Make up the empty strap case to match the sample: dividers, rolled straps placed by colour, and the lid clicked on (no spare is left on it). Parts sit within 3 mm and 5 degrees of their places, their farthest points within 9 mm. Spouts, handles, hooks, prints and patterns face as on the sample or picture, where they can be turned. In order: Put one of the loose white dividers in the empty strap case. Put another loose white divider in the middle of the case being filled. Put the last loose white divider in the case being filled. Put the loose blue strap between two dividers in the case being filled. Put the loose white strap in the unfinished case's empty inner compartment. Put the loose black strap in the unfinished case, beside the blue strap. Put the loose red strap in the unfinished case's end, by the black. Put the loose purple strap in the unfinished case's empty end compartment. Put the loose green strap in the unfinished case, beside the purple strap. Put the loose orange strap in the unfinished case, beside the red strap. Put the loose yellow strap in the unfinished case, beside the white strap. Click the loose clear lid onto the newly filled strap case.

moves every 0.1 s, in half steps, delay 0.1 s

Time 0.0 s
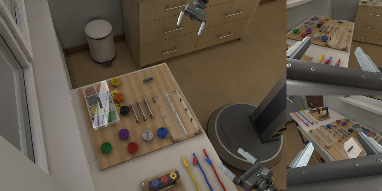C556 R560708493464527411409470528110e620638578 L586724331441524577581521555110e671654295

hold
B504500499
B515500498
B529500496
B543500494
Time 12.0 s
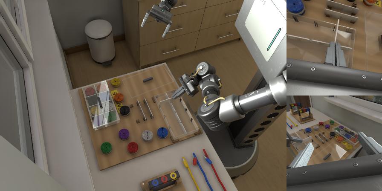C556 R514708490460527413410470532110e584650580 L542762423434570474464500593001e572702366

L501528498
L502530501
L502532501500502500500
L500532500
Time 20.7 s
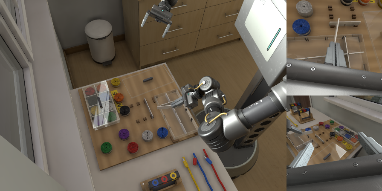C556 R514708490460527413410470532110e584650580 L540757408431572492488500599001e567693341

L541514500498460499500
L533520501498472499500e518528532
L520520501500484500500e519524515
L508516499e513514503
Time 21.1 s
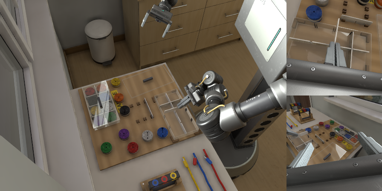C556 R514708490460527413410470532110e584650580 L548760408435572475465501594001e567696352

Le504504501
hold
hold
L500508500
L499518502
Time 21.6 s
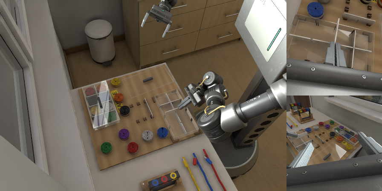C556 R514708490460527413410470532110e584650580 L548761408436572475464500593001e569698352

L500528500500500503500
L500528500
L502530501
L502532501
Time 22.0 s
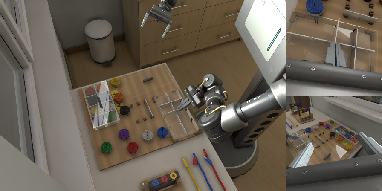C556 R514708490460527413410470532110e584649580 L548766408434571475464500593001e570699353

L500532500
L500526500
hold
hold
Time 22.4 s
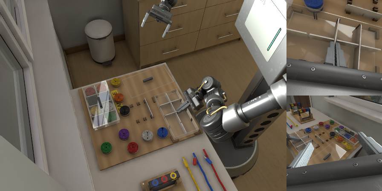C556 R514708490460527413410470532110e584649580 L548771408434571474464500593001e573702354

hold
L503510500501502498517
hold
hold
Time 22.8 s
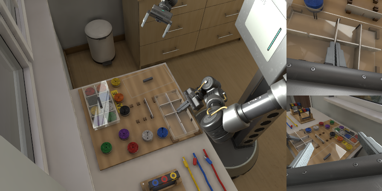C556 R514708490460527413410470532110e584650580 L548771408435571475464500593001e573702354

hold
hold
hold
L500496500
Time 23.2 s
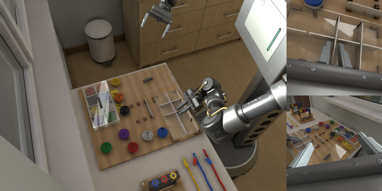C556 R514708490460527413410470532110e584650580 L548772408435572475464500593018e574703353

L500482500
L497464500
L489454504500512500500
L479456506498524499500
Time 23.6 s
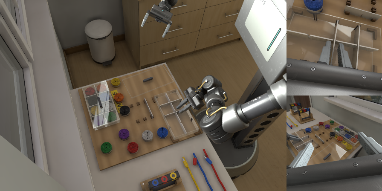C556 R514708490460527413410470532110e584649580 L547766409434572477467500594018e571700352

L470468509498534499500
L464480509500538500500
L463488511500542500500
L461490512500542500500
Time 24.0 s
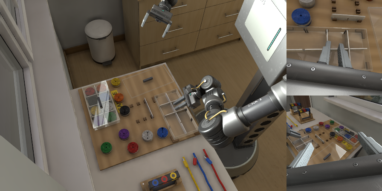C556 R514708490460527413410470532110e584649580 L542762410431572491488500599018e569696346

L461490512500542500500
L463492514502540501500
L461494512502542501500e539514446
L463498511500542500500e536512452
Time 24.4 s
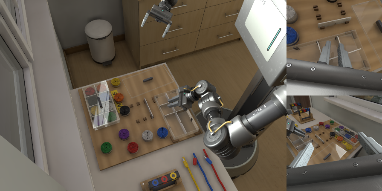C556 R514708490460527413410470532110e584649580 L534760413431572511516501599018e572696335

L463498511500540500500
L461496512500540500500
L463498511501540498500
L463500511501542498500
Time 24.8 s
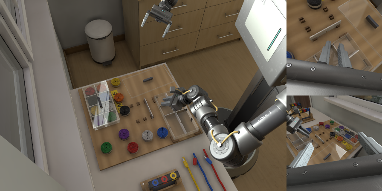C556 R514708490460527413410470532110e584649580 L526759415437572530543501590018e576696328

L463502511501542498500
L463500511500540500500
L464502512500540500500
L464504512500540500500
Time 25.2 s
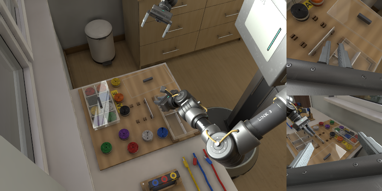C556 R514708490460527413410470532110e584649580 L519760418448572546567501574018e571689326

L464506512500542500500
L464506512500542500500
L466510511501540498500
L467512512501538498500
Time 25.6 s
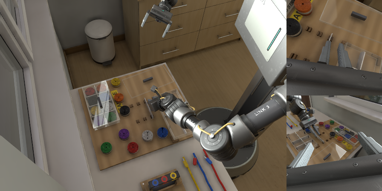C556 R514708490460527413410470532110e584649580 L511761420465572560587500549018e564682331

L475518508500530500500
L485520506500518500500
L493516502500508500500
hold
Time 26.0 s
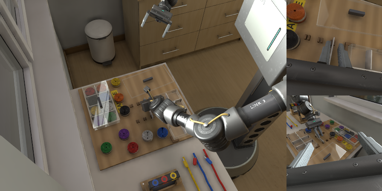C556 R514708490460527413410470532110e584649580 L507765422475572565593500536018e560681337

hold
hold
hold
L500506500
L501514498498500499500
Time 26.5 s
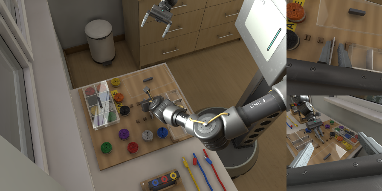C556 R514708490460527413410470532110e584649580 L507765422475572565593500536018e560681337

L501522498
L500524497
L500524497
L501520498
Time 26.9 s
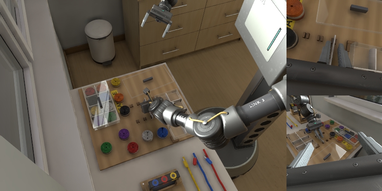C556 R514708490460527413410470532110e584649580 L507769421476573564593500536018e561684340

L500512500
L500504500
L500500500
L500500500500498500481
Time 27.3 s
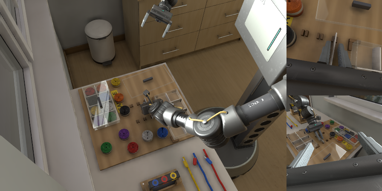C556 R514708490460527413410470532110e584649580 L507772421476573564593500536018e561685341

L500500500
hold
hold
hold
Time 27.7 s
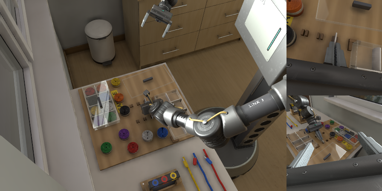C556 R514708490460527413410470532110e584649580 L507772421475573564593500537002e562685341

hold
L500484500
L501468498500498500500
L508456494500486500500
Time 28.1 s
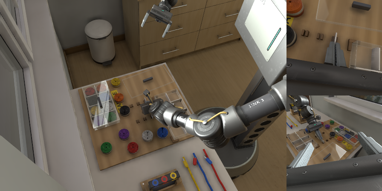C556 R514708490460527413410470532110e584649580 L507770421475573564593500537001e561684340

L517458485500472500500
L525462479500462500500
L527468476500460500500
L529476474500460500500
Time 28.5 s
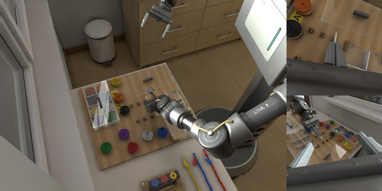C556 R514708490460527413410470532110e584649580 L511761418461573556582500557001e565683328

L530482473500460500500
L533488472500460500500
L531488471500460500500
L534492471500460500500
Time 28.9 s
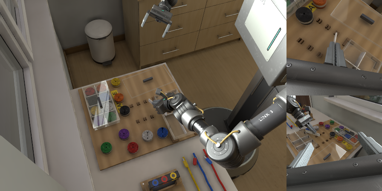C556 R514708490460527413410470532110e584649580 L517758412447573543563500577001e572687322

L532492470500460500500
L535494469500458500500
L534494468499458502500
L535496469499460502500
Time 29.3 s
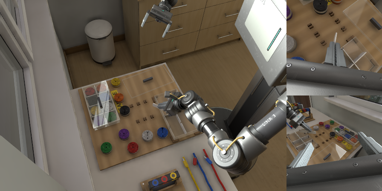C556 R514708490460527413410470532110e584649580 L524757406437573527539500592001e578692320

L534496471499460502500
L535500469500460500500
L534500471500460500500
L534502471500460500500
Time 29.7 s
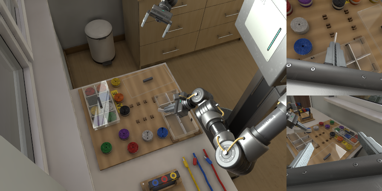C556 R514708490460527413410470532110e584649580 L530756401432573511516500599001e580695321

L534502468499458502500
L534504468499458502500
L535506469500460500500
L537510471498460499500
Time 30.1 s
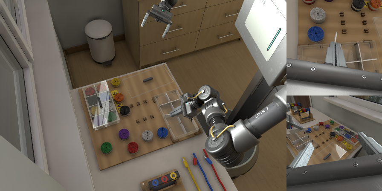C556 R514708490460527413410470532110e584649580 L537757394432572492488500599001e571690327

L534514471498460499500
L525520479500472500500
L516522487500484500500
L507514495
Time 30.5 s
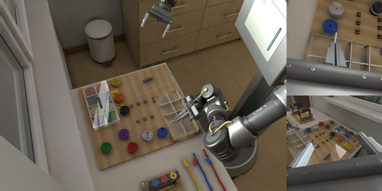C556 R514708490460527413410470532110e584649580 L543760389436573476466500594001e571692332

L503506497500498500500
hold
hold
hold
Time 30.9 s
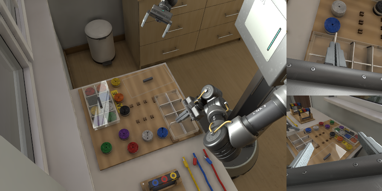C556 R514708490460527413410470532110e584649580 L544761389436573475464500593001e571693333

L499510502
L499520502
L500528503
L502528501
L500530500
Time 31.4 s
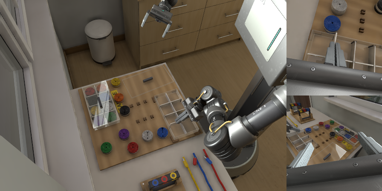C556 R514708490460527413410470532110e584649580 L544765389436573475464500593001e572695333

L500532500
L500530500
L500526500
L500516500
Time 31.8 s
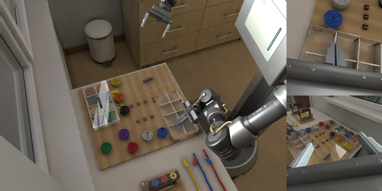C556 R514708490460527413410470532110e584649580 L544770389436573475464500593001e574698334

hold
hold
hold
L500512500500500500517
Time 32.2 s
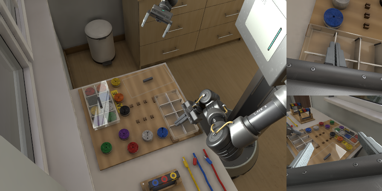C556 R514708490460527413410470532110e584649580 L544771389436573475464500593001e575698335

hold
hold
hold
hold
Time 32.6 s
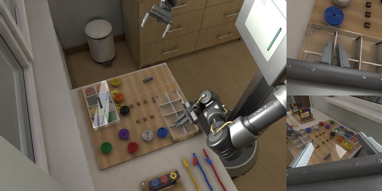C556 R514708490460527413410470532110e584650580 L544772389436573475464500593018e575699335

hold
L500490500
L500478500
L491462495500504500500
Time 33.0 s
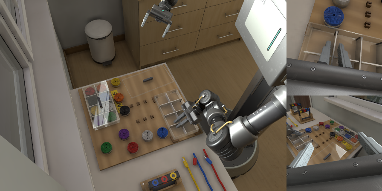C556 R514708490460527413410470532110e584649580 L544771389436573475464500593018e574698335

L477448487501510498500
L458450476501516498540
L437466467503522497540
L425488459500524497540
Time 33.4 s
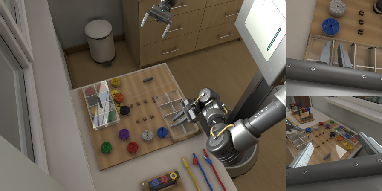C556 R514708490460527413410470532110e584649580 L538762386435573481471500596020e577694324

L428506459500522497540
L444518467501518498529e574538470
L470522480e541524487
L489516494500506500500
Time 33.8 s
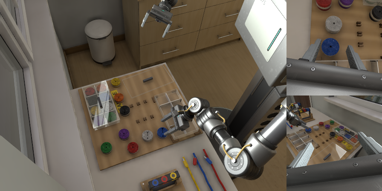C556 R514708490460527413410470532110e584649580 L525763379435575490484500599070e592702316

L497508500
hold
L500502500
hold
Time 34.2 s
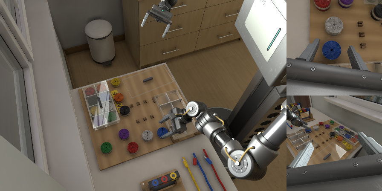C556 R514708490460527413410470532110e584650580 L525765379435575491486500599070e592702316

hold
L500506500
L501514498502498501500
L500518497
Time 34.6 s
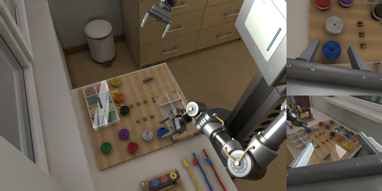C556 R514708490460527413410470532110e584650580 L525766379434575491486500599070e591702317

L500518497
L500518500
L500518500
L500512500
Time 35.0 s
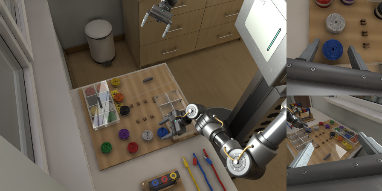C556 R514708490460527413410470532110e584650580 L524770379434575491485499599070e591702318

L501506498
hold
L501500498500500500479
hold
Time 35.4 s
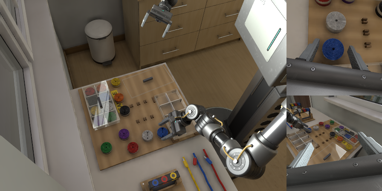C556 R514708490460527413410470532110e584650580 L525771378434575491485499599070e591702318

L500500500
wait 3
L500500500500500500496
hold
hold
L500484500500500500490
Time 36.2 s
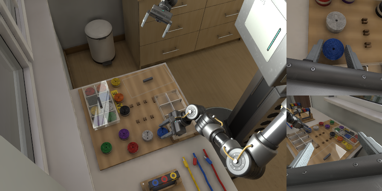C556 R514708490460527413410470532110e584650580 L525771378434575491485500599053e591702318

L500466503500502500500
L509442515500508500500
L520430532500516500500
L533436558500524500500
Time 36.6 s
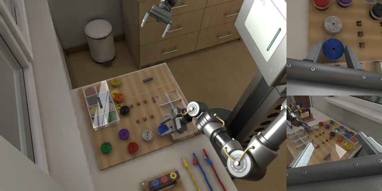C556 R514708490460527413410470532110e584650580 L526763380434575493489500599053e591701316

L543456577500530500500
L550472590500534500500
L552484594500534500500
L555496597500534500500e453488545
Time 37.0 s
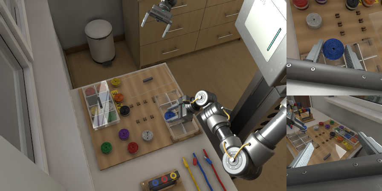C556 R514708490460527413410470532110e584650580 L534754396434575507510500600053e586698317

L555506594500534500500e456492551
L551518586500532500500e466500552
L544528572500528500500e474504548
L529530547500518500500e488508534
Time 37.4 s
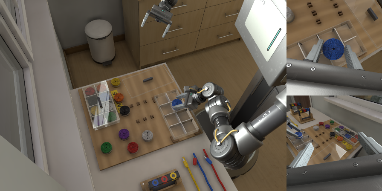C556 R514708490460527413410470532110e584650580 L545757415437574522534500594053e576696329

L514526521e495506519
L503516505e501504506
Le502502501
hold
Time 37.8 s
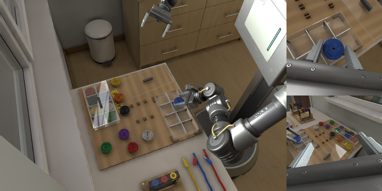C556 R514708490460527413410470532110e584650580 L547761418438574525537500593053e575697332

L501500498500500500500
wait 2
L500508500
L501520498500502497500
L501532498
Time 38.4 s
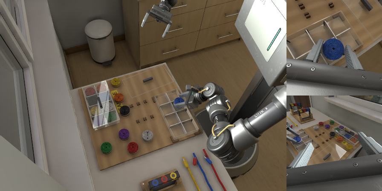C556 R514708490460527413410470532110e584650580 L547761418438574525537500593053e575697332

L501536498
L500530500
L502522501500500500510
L502512501500500500504
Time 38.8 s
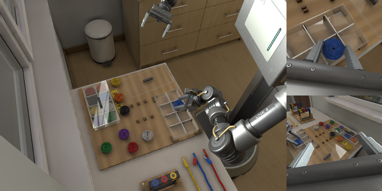C556 R514708490460527413410470532110e584650580 L547768418439575525538500593053e577700332

hold
hold
hold
hold
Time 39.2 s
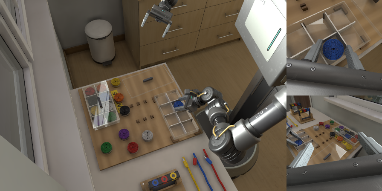C556 R514708490460527413410470532110e584650580 L547769418439575525538500593057e577700333

hold
hold
L498480496
L490462490500498500513
L467452465500488500500
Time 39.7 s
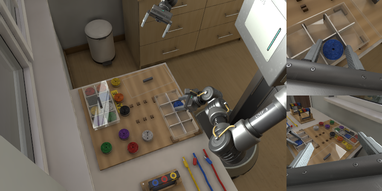C556 R514708490460527413410470532110e584650580 L547767418439575525537500593057e577700332

L441458439499478502500
L425470421500472503500
L417480415500470503500
L416490413502470501500
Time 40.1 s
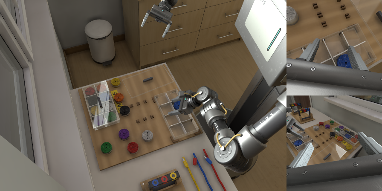C556 R514708490460527413410470532110e584650580 L535759405435575515523500597070e580698324

L414494412502470501500
L417502412499470502500
L417506412499470502500
L419516419499470502500
